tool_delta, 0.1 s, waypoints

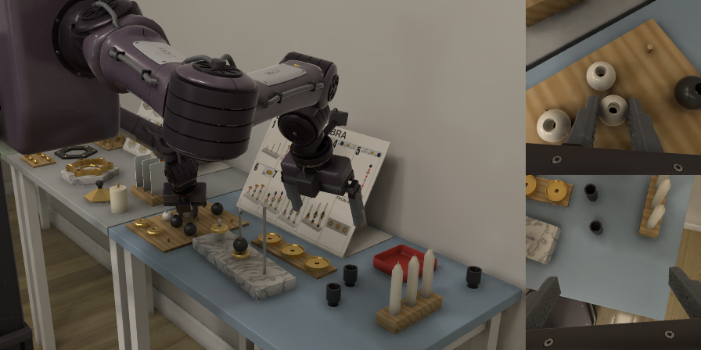R 113 439 1028, 23 90 36, 84 0 -55, 110. L -203 684 1588, -1 80 61, 100 0 2, 28. Base. Camera 709, 0 34 94, 100 0 0

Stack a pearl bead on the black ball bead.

R500500500500500500500 L513503476500500500493 B500500500
